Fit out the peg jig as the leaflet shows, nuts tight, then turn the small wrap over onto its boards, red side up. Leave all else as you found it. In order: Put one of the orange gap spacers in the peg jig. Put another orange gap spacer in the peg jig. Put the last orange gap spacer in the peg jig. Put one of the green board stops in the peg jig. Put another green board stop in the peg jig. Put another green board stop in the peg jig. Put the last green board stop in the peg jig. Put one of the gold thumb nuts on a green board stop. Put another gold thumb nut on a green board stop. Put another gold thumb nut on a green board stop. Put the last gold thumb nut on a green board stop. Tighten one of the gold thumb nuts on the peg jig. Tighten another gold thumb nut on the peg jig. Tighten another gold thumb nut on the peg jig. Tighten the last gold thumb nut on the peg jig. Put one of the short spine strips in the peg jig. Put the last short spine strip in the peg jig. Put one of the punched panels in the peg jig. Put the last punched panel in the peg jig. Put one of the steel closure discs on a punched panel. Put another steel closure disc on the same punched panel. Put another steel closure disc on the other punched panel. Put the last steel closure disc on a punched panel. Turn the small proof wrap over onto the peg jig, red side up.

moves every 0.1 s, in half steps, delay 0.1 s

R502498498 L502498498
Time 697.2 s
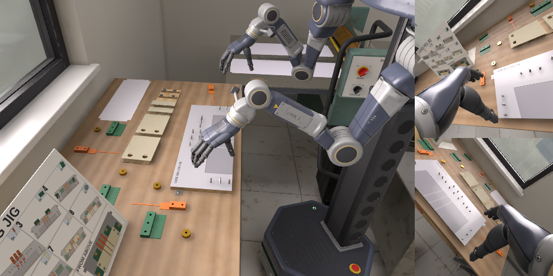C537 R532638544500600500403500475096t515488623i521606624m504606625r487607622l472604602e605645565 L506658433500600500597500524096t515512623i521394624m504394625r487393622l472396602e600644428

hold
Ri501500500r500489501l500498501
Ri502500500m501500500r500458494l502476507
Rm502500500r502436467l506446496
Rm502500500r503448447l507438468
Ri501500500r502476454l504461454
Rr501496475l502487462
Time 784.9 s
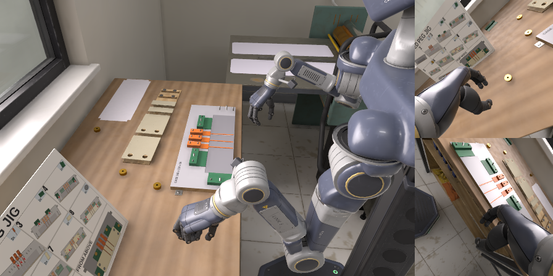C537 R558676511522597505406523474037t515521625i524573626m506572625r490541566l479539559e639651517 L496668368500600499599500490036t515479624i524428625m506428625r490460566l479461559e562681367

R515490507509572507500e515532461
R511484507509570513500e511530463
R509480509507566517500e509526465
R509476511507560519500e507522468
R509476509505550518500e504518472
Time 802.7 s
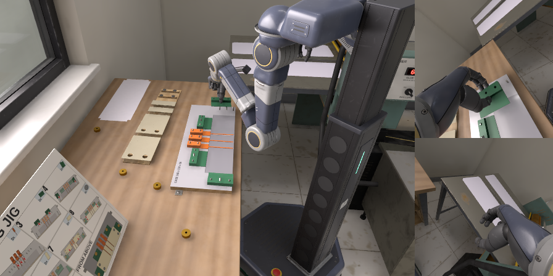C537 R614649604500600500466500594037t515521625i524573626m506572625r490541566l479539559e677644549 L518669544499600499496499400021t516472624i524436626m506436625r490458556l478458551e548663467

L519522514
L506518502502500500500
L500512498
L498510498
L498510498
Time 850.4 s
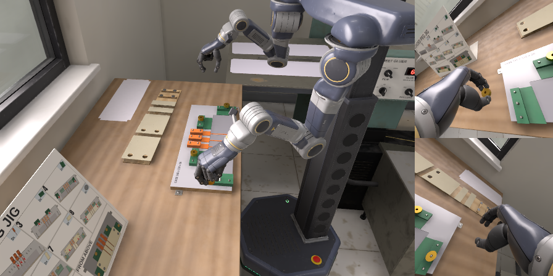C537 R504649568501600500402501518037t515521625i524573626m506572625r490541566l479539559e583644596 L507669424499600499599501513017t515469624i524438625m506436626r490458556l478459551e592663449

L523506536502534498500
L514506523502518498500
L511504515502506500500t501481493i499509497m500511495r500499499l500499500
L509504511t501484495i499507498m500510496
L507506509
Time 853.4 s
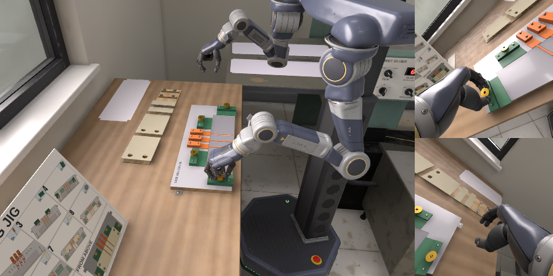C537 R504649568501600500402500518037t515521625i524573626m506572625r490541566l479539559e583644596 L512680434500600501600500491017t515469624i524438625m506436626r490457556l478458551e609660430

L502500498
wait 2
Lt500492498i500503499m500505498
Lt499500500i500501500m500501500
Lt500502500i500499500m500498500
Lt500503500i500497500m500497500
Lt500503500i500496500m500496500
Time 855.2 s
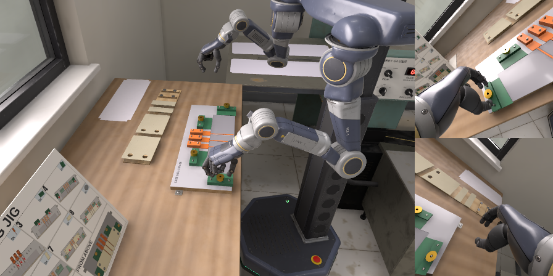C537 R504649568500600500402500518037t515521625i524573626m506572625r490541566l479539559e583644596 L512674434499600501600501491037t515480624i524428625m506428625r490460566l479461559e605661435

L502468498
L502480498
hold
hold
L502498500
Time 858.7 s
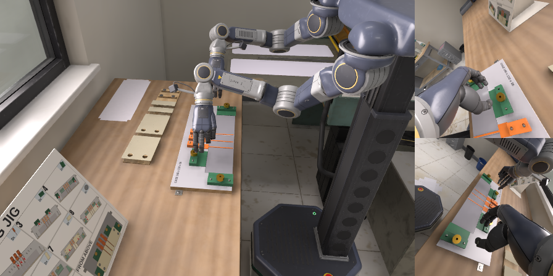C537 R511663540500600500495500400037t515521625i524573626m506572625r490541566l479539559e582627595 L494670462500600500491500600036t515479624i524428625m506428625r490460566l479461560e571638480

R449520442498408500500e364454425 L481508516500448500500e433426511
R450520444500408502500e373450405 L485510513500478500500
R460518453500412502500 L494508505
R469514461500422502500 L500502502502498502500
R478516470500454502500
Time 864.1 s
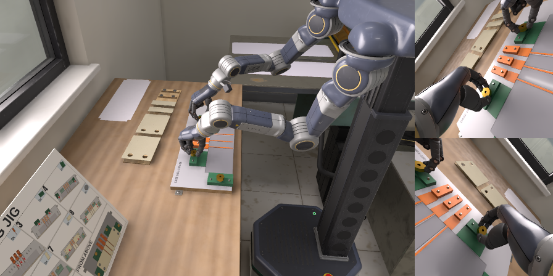C537 R495681521501600499400501491016t515531624i524562625m506563625r490543556l478541551e580645577 L490680465500600499575500434016t515469624i523437626m505438625r490457556l478459551e580656458

R502498500502582500500 L504500500500594500500
R502498500502586500500t504527490 L504498500500586500500
R502498500500590500500e441494441 L506498498500566498500
R502498500500582500500 L506498498500540498500
R502498500502564500500 L506498498500516498500
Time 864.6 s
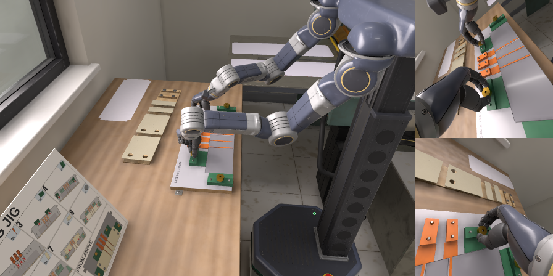C537 R495681521500600499425501566016t515531624i524562625m506563625r490543556l478541551e570648561 L489680465499600500512500401016t515469624i524437625m505439625r490457556l478459551e561649456

R504498500502540500500
hold
hold
R504498500500500500500
hold
hold
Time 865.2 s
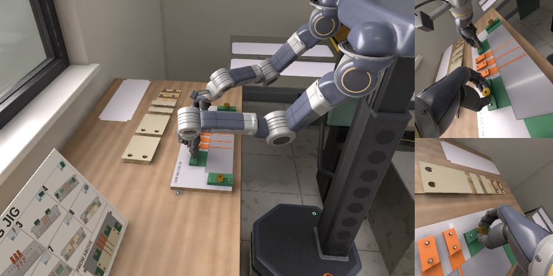C537 R495681521500600499443500582016t515531624i524562625m506563625r490543556l478541551e564646555 L489680465499600500508500400016t515469624i524437625m505439625r490457556l478459551e559648455

R504498500500496500500t501514496i499493498m500493497 L506498498500496500500t501486496i498508498m500506498
R504498500500492500500t500499500i500499500m500499500 L506498498500490500500t500501500i500501500m500501500
R504494500500484500500t500499500i500502500m500502500 L506494500498484498500t500502500i500499500m500499500
R502490500500476500500t500498500i500503500m500503500 L506492500498476498500t500503500i500498500m500498500
R502486500500464500500t499497500i500503500m500504500e514498527 L504488498500462500500t501502499i500496499m500497499
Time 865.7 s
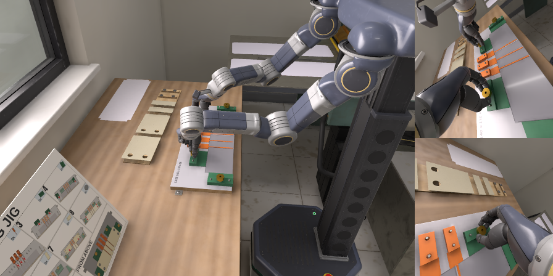C537 R495680521500600500436500577020t516529625i524564625m506565626r490543556l478541551e565647556 L490680465500600500516500401021t515472624i524436626m505437626r490457556l478459551e561649456

R502486500500450500500i500503500m500503500e523500540 L502488498500446500500t501502500i500496500m500497499e539512517
R502490500500428500500t500497500r500499501l500500501e538502551 L502490500500422500500t500502500e561520519
R502492500498410500500t500498500r500498504e549500560 L504492500500404500500m500498500r500502504l500500502e579526513
R502494500498404500500t500499500r500499503l501498505e547492564 L504494500498398500500m501499500r500501504l500501503e580524507
R502496500500402502500r500499506l500499503 L502498500498398500500r500502507l501502506
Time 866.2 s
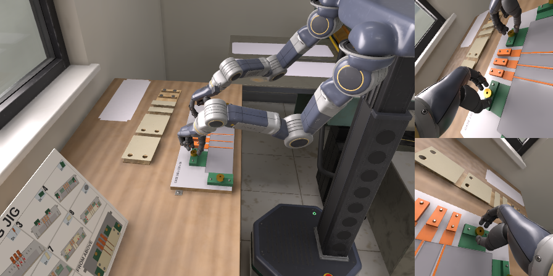C537 R495677521501600500402501522027t515526625i524567625m506568625r490542558l478541552e574647568 L490677465500600500576500435027t515474624i524432626m505433625r490458558l478459552e575654459

R502498500498404502500m501500500l501497504 L500500500500400502500l500501503
R500498500498408500500r500500502l501498503 L500500500500402502500r500500504e538494527
R500498502498414500500r500500502 L500498500500400500500r500500502l500500502
R500498502498420500500r500500502 L502498502500398500500r500500502
R500498500498422500500l500500501 L502500502498396500500
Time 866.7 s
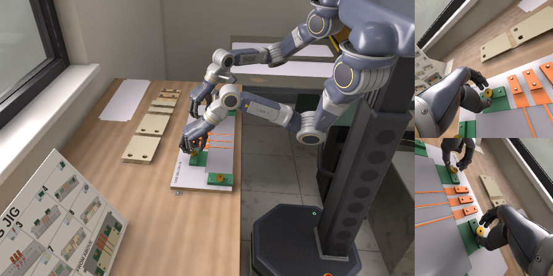C537 R495677522501600501421501439027t515525625i524567625m507568625r490541563l479538557e577638583 L490677465500600501597500525027t515475624i524432626m506433625r490459564l478460557e589654465

R500498500500422500500r500500502 L500500500498392498500r500500502l500500502
R500498500500416500500l500501501 L500498498498392498500r500501501
R498498498498412500500 L500498498498392500500
R498496496498406500500r500499501l500501501e425458466 L500498498498390500500l501500501
R500496496500402500500 L500498498500394498500
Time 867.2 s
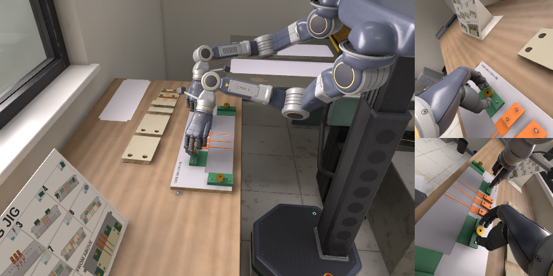C537 R495678522501600501489501401027t515525625i524567625m507568625r490541565l479539559e565629582 L490678466500600500528500596027t515475624i524432626m506433625r490460566l478460559e578641481

R500498496500402502500 L500502498500412500500
R502500496500404502500 L500506496500432500500
R502502498500416500500e436456427 L502510496500452500500
R502508498500434500500 L502512498500470500500
R502512498502454500500
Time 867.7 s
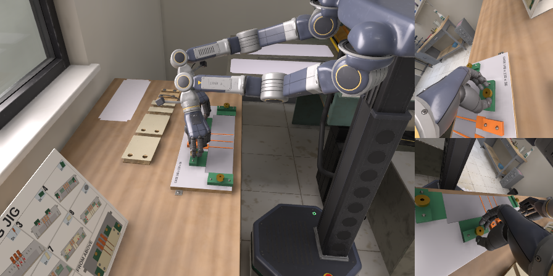C537 R494678522500600500569500428027t515525625i524567625m507568625r490540566l479539559e545617566 L490680465500600499461501592027t515475624i524432626m506433625r490460566l479460560e558626483

R504514498502470500500 L504502498502498500500
hold
hold
R502498500500500500500 L502498498500500500500
hold
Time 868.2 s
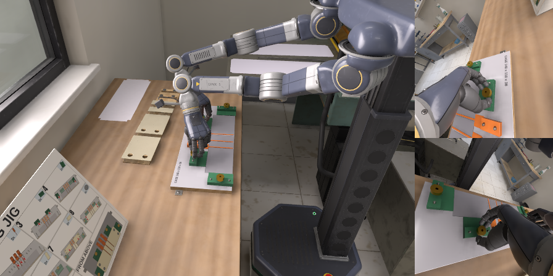C537 R495680522500600501581500442027t515525625i524567625m507568625r490540566l479539559e540615558 L490680465500600500459500591027t515475624i524432626m506433625r490460566l479460560e557626482

hold
Rt500505500i499496500m500495500 Lt500497501i500505500m500503501
Rt500506500i499495500 Lt500496500i500506499m500504500
Ri500495500m500494500 Lt500495500i500506500m500505500
Rt500505500i500500499m500499500 Lt500495500i499506500m500506500
Rt500510497i499494498m499495498r500500499l500500499 Lt500499500i499500500m500501500
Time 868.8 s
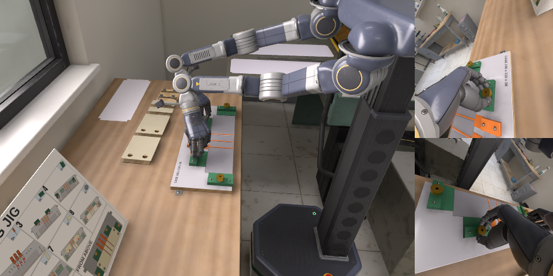C537 R495680522500600500581500442020t515529625i524565626m507564626r490540566l479539559e540615558 L490680465500600500458500591021t515472624i524436625m506436625r490460566l479460560e557626482

Rt502520493i498489497m499490496r500500497l501500497 Lt501489497i499505498m500505498r500499499l500500499
Rt503528488i498485495m499486493 L502500500t502478492i498509496m499509495r500500497l500500497
Ri498485495r500500497 Lt503472489i498514495m499513494
R504498498500502500500i498484495m500486494r500500497l501501498 L502498498500502500500r500500497
R504498498500516500500l501501498 L502498498500516500500t502474490i498515495m500513494r500500497l501499498e512504505
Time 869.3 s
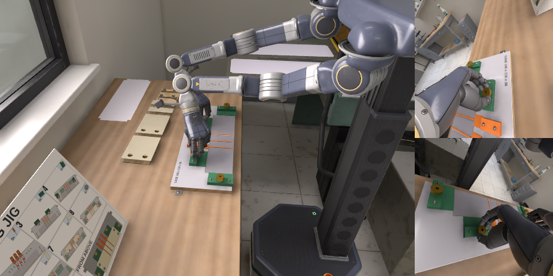C537 R494680522500600500581500442016t515532624i524564625m506562625r490540563l479539557e540615558 L490680465500600500459500591017t516469624i524437625m506437625r490460564l479460557e557626482

R504498498500536500500r500500497l500500498 L502498498500536500500r500500497l501499498
R504498500500556502500t504527489r500500497l500500498 L504498498500556500500r500500497l501499498
R504500500502570502500e545528564 L504500498500570500500t502478492i497512496m500511496r500500497l500500498
R504500500500580500500r500501497l500501498 L504500498500582500500t502482494i497510497m500509497l500500498
R504500500500584500500 L502500498500588500500t502479493i497511496m500510496r500499497l500500498e576554484
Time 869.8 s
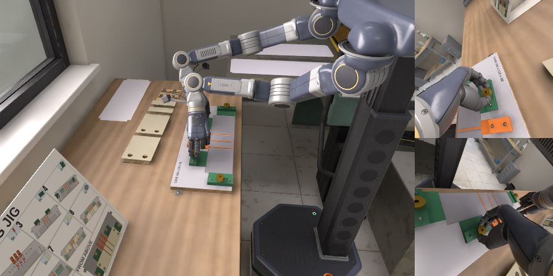C537 R495681522500600501552501415016t514531624i525563625m507562625r490540559l479540553e548620569 L490680465501600500498500600016t515469624i525438625m506438625r490460560l479459554e568633483

R502500498500584500500 L502500500500590500500t502476491i497513495m499512495l500500498
R502500498500580500500t507528489r499501499l500501499e565532541 L504500500500590500500t502473490i497515495m499513494l500499498
R504500498500576500500 L504500498500588500500r499499499
R504500498500572500500 L502500498500584500500t502474490
R504500498500568500500r500501499l500501499 L502500498500580500500i498516494r499498499
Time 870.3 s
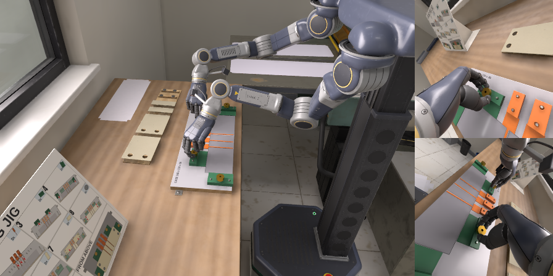C537 R495680522501600500477501403016t514531624i525562625m507562625r490541557l478541552e566630583 L490680465500600499574500567016t516468624i524437626m505438625r490459557l478459551e586648474

R504500498502564500500e537516513 L504500498502578500500
R504500496502560500500 L502500498502576500500
R504500496500558500500 L502500498500574500500
R504500496500558500500 L504498498500572500500
R502500496502558500500 L504500500502570500500e475502486
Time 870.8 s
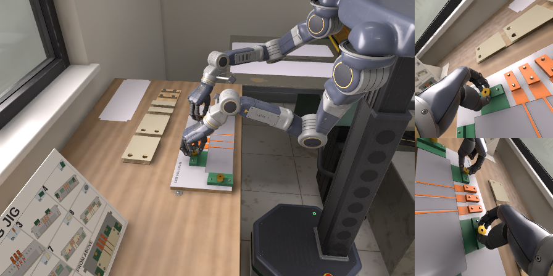C537 R495680522501600499425500434016t514531624i525563625m507562625r490542556l478542551e576636585 L490680465500600499600500499015t515468624i525438625m505438625r490457556l478458551e589656461

R502500496502562500500t507528488r500501500 L502500500502572500500
R504498496502566500500 L504498500500574500500
R502500496502570498500 L502500500500578500500t503477491i496513495m501512495
R502500496502576498500e480524450 L502500500500584498500t503475490i496514495m501513494
R502500494502580500500 L504500498500590498500
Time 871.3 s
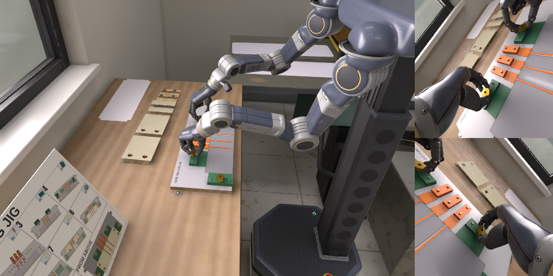C537 R495681522501600499401501490016t516531624i525563625m507562625r490543556l478542551e579645576 L490681465499600499575500434015t514468624i525438625m505438625r490457556l478458551e579655458

R502500494502584500500 L502500498502592500500t504474490e416466493
R502500496502590500500 L502498498502576500500
R500500496502590498500e437490439 L504498498500552500500
R500498496502574498500 L504498498500528500500
R502498496502552500500
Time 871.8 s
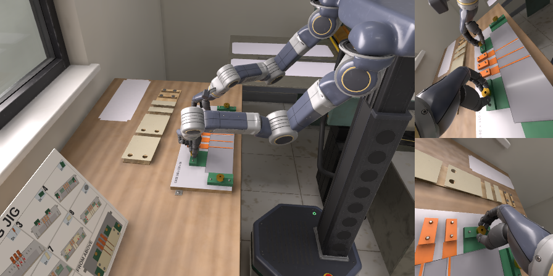C537 R495681522500600498425501566016t516531624i525562625m507561625r490543556l478542551e569647560 L490680465499600500512500401016t514469624i524438625m506438625r490457556l478458551e560648456

R502498496502528500500
Rm499488495
Rt506528489i496485494
hold
Rt505522493i497488496m499491496 Lt503480493i498511496m500510496
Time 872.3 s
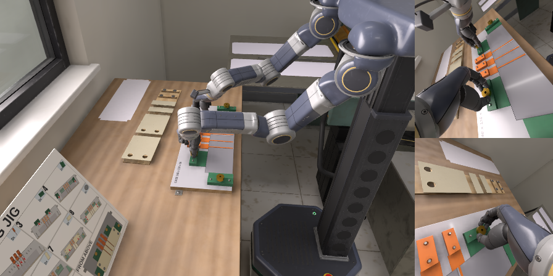C537 R495681521500600499444501583016t516531624i525563625m507562625r490543556l478542551e564646555 L490680465500600501507501400016t514469624i524438625m506438625r490457556l478458551e559648456

R500498496500496500500t501508498i500495499m500497499 L504500498500494500500t501493498i499504499m500503499
R500498496500490500500t500499500i501500500m500501500 L504498498500490500500t500501500i500499500m500499500
R502496496502484498500t500498500i501502500m501502500 L504494498498484500500t500502500i500498500m500498500
R502492496502476498500t500497500i501503500m501503500 L502492498498476500500t501503500i500497500m500497500
R502488498500462500500t500496500i501504500m500504500 L502488498500462500500t501504500i500496500m500497500
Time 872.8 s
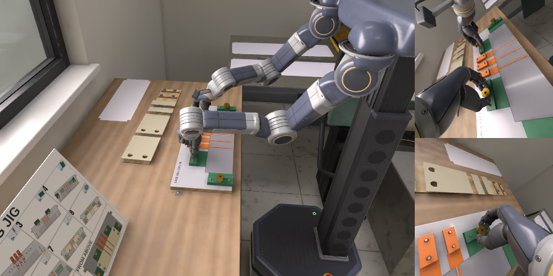C537 R495680521500600499437500577021t516529624i525565626m507564626r490543556l478542551e565647557 L490680465500600500516500401021t513471624i524436625m506435626r490457556l478458551e562649456

R502486498500448500500e523500540 L502486498500446500500m500498499
R502488500500428500500i500502500m500502499e534498555 L504488500500422500500
R502492502500410500500r500499502l500499501e547498562 L504494500500402500500r500503503l500501501e579526517
R504496502500402500500i499500500r500498504l501497503e547492562 L502496502498398500500r500502506l501502505
R502498502500402500500t499501500r500499503l501498506 L502496502498398502500t501500500r500501505l500502504
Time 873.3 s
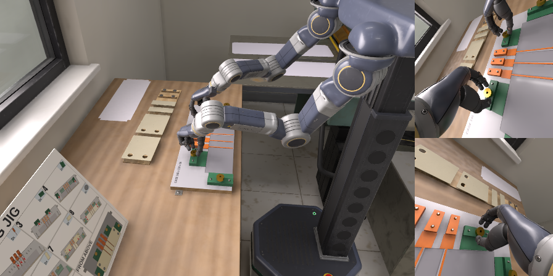C537 R495677521501600500402501522028t516525624i525568626m507568625r490542557l478542551e576646571 L490678465501600500576500435027t514474624i524432625m506432625r490459557l478459552e579655460

R502498500500404500500i499499500m499500500r500499506l500499504 L500498500500400502500r500500503
R500498500498408500500l500500502e499456556 L500500498500402502500r500500502l501502503
R500500502498414500500r500499505l500500502 L500500498498402500500r500500502l501501503
R500500502498420500500 L500500502498398500500r500500502e503468562
R500498502498422500500r500500502 L502500502500394500500r500500502
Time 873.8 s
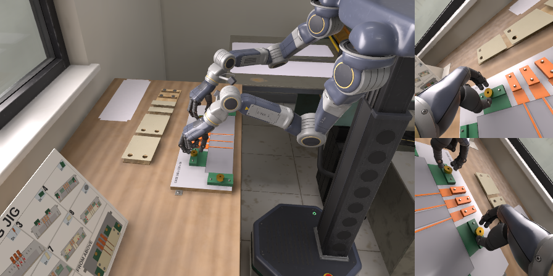C537 R495677521501600501416501445027t515526624i524568626m506568625r490541564l478540556e577638583 L490677465500600500599500515027t515475624i524432625m506432625r490460563l479462557e589655464

R500498500500422500500l500500502 L502498500498394500500r500500502l500500501
R500498498500418500500r500500501 L500498500498392498500r500500502l500500501
R500498498500412500500 L498498498498392498500r500500502
R500498498498406500500 L498498498498392500500l500499501
R500498496498402500500l501499501 L500498498498394500500
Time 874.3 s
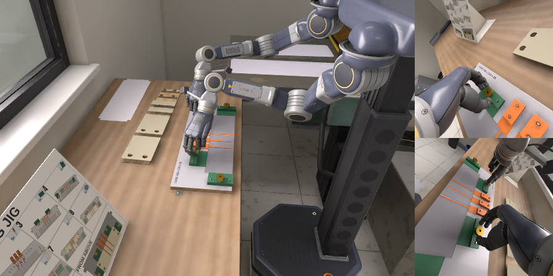C537 R495677522500600501480501402027t515526624i524568626m506568625r490540566l478540559e565628583 L490678465501600500538499592027t515475624i524432625m506432625r490460565l478462559e578640481

R500498496500400500500e415448437 L500500496500410500500e413432509
R500498496500404500500 L500506496500432500500
R502502498500416500500 L502512498500454500500
R504508498500432502500 L504512498500472500500
R502512498502454502500 L504506498500486500500
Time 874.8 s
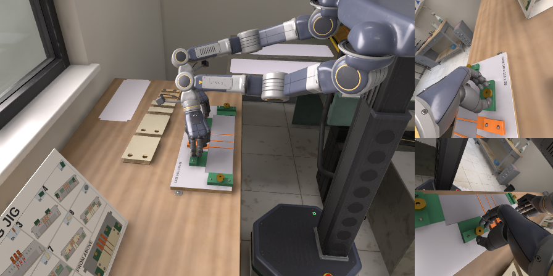C537 R495678522501600500565500424027t515526624i524568626m506568625r490540566l479539560e544617566 L490679465500600500464501593027t515475624i524432625m506432625r490460566l478461560e558626483

R502514498502472500500
R504508500502486500500 L502500498502500500500
hold
hold
R502498498
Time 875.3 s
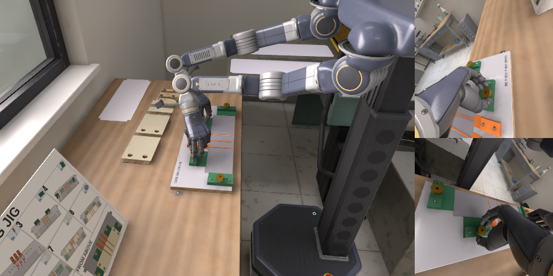C537 R495681522500600501582501442027t515526624i524568626m506568625r490540566l479539560e540615558 L490681465501600500458500591027t515475624i524432625m506432625r490460566l478461560e556625482

Rt500504500i500495500m500497500 Lt500496500i500505500m500503500
Rt500505500i500494500m500496500 Lm500504500
Rt500505500i500494500m500496500 Lt500496500i500506500
Rt500502500i500498499m500496500 Lt500501500i499506500m500504501
Rt500499500m500498500 Li499501500m500504501
Rt501511497i499493498m500496499r500500499l500500499 Lm500504500
Rt502521493i498488497m500492497r500500497l500500497 Lt501495499i499505499m500502499
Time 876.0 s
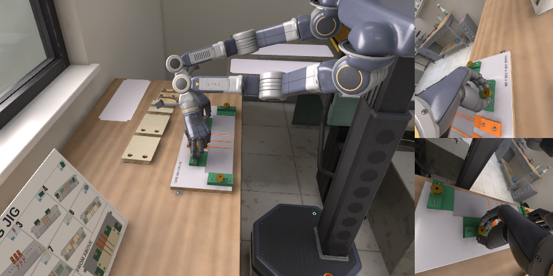C537 R495680521500600501582501442021t515528625i524564625m506564625r490540566l479539560e540615558 L490680465501600500458500591021t515474624i524437626m506438626r490460566l478461560e556625482

Rt502521493i498488497m500492496l501500497 Lt501484496i499511497m500506497r500500497l501500498
R502498498500502500500i498488496m500491496r500500497 L502498500500504500500t502483496i499511497m500507497
R502498498500518500500r500500497l501501497 L502498500500518500500t502482495i498512496m500509496r500500497l501500497
R502498498500536500500r500500497e517508532 L502498500500534500500t502480493i498513495m499510495r500500497l501500497
R502500500500554500500r500500497 L502500500500554500500t503477492i497515494m499511494r500500497
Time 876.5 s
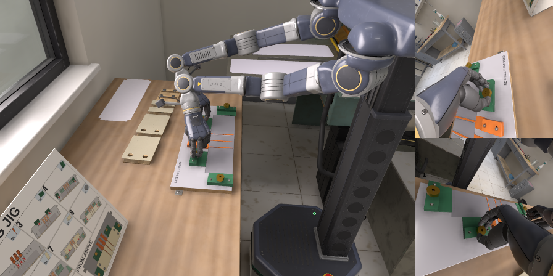C537 R495681522500600501575501434017t515531624i525562625m506563625r490540562l479539556e541616559 L490681465501600500467500594017t515471624i524438626m506439625r490460563l479461557e558626483

R502500500500570500500r500500497l500500498 L502500500500572502500t503475491i497516494m499512495r500500497l500500498
R504498500500580502500e559536567 L502498500500584502500t503474491i497517494m500512495r500500497l500500498e577554496
R502498498500584502500i497489497r500501497l500500498 L502498500500588500500t503474490l500500498
R502500498500582500500t504522492i497488496m499490496l500501498 L504500500500590500500r500499497l500499498
R502498498500580500500t505520493i497489496m499491496e565532543 L502500500500590500500
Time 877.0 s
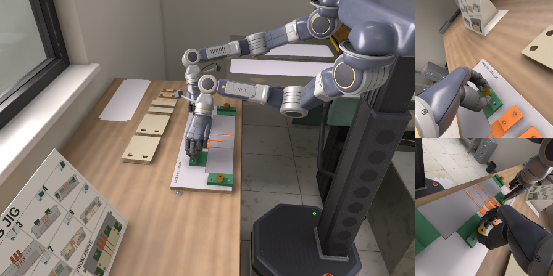C537 R495681522500600501514501401016t514531624i525561626m506563625r491540558l479540553e555624576 L490681465500600500539500592016t515470624i525438626m506439625r490460559l479460553e577639482

R502500498500576500500i497489497m500492497r499501499 L502500500500586500500
R502500498500572500500t505519494l500501499 L504500500500584500500i496518493r500499498l500499499
R502498498500568500500r499501499e547520518 L504500500502582500500e526532454
R502498498500564502500r500501499 L502500500502578500500
R502500498500562500500i497489496r500502499 L504500500500574500500r500498499l500499499
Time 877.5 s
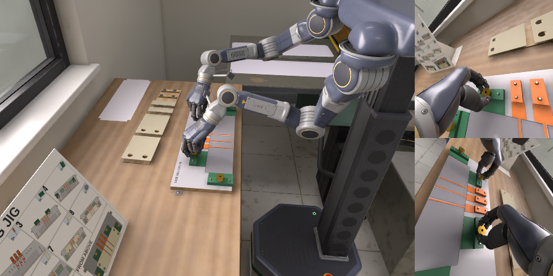C537 R495681522501600501447501415017t515531624i525562626m506563625r490542556l478541551e571632585 L490681465500600499594500535016t515469624i524438626m506439625r490458556l478459552e589652469

R502500498500560500500t504521493i497488496 L504498500500574500500
R502500496500558500500t504520493i498489496 L504500500502572498500
R502498498500560500500t504523492i498488496m499491496 L504500500502572498500
R502500498500564500500t505526490i497487495m499490495e508530473 L504500500502574500500
R502500498502568500500t506528489i497485495m499489495 L506500500502574500500
